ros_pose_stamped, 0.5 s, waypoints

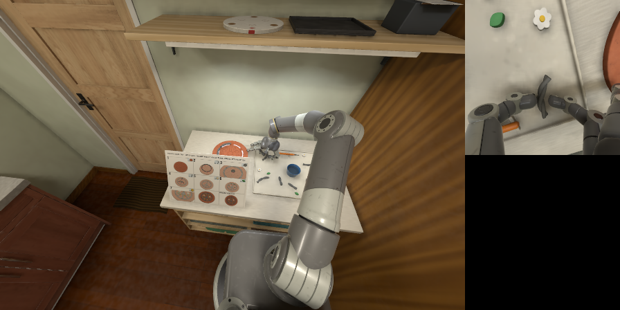R 702 0 875, 2 5 -100, 42 90 5, 19, tips 0 -22 158, 30 124 157, 0 20 160, -30 125 157. Base. Camera 16 164 1703, 63 6 -77, 10 -100 0
pose: {position: {x: 0.7022, y: -0.0002, z: 0.8747}, orientation: {x: 0.217, y: 0.976, z: 0.025, w: 0.006}}
gripper: {position: 0.0189}
thumb: {thumb_x: 0.0000, thumb_y: -0.0223, thumb_z: 0.1577}
index: {index_x: 0.0303, index_y: 0.1244, index_z: 0.1571}
middle: {middle_x: 0.0000, middle_y: 0.0199, middle_z: 0.1604}
ring: {ring_x: -0.0303, ring_y: 0.1246, ring_z: 0.1569}
base: {forward: 0.0000, left: 0.0000, turn_left: 0.000}

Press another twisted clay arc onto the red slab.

pose: {position: {x: 0.7021, y: -0.0001, z: 0.8748}, orientation: {x: 0.217, y: 0.976, z: 0.025, w: 0.006}}
gripper: {position: 0.0023}
thumb: {thumb_x: 0.0000, thumb_y: -0.0152, thumb_z: 0.1578}
index: {index_x: 0.0303, index_y: 0.1241, index_z: 0.1575}
middle: {middle_x: 0.0000, middle_y: 0.0090, middle_z: 0.1604}
ring: {ring_x: -0.0303, ring_y: 0.1251, ring_z: 0.1564}
